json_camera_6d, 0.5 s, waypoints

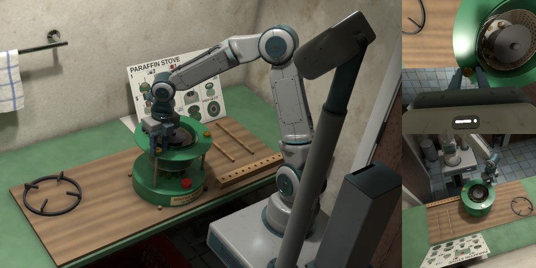R -132 45 1654, -12 81 57, 76 -30 58, 32. Base. Camera 1253, 12 -81 -58
{"arm": {"position": [-0.132, 0.045, 1.654], "rotation": [-0.636, -0.508, 0.581, 0.762, -0.295, 0.576], "gripper": 0.032}, "base": [0.000, 0.000, 0.000]}

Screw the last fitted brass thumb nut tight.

{"arm": {"position": [-0.132, 0.046, 1.654], "rotation": [-0.960, 0.055, -0.276, -0.255, -0.590, 0.766], "gripper": 0.032}, "base": [0.000, 0.000, 0.000]}
